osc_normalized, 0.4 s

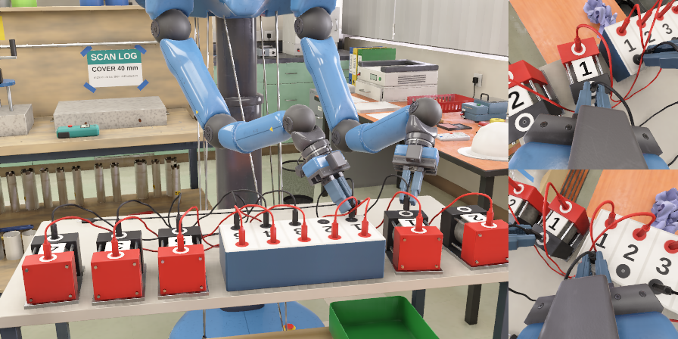R 678 145 961, 53 38 -76, 57 -82 -1, 13. L 665 293 963, 53 -37 -76, -58 -82 0, 13. Base. Camera 1793 -228 1399, -95 14 -29, 15 99 -1

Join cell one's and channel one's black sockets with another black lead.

[0.006, 0.005, -0.126, -0.022, 0.030, -0.002, 1.00, 0.005, -0.004, -0.128, 0.026, 0.030, -0.002, 1.00, 0.000, 0.000, 0.000]
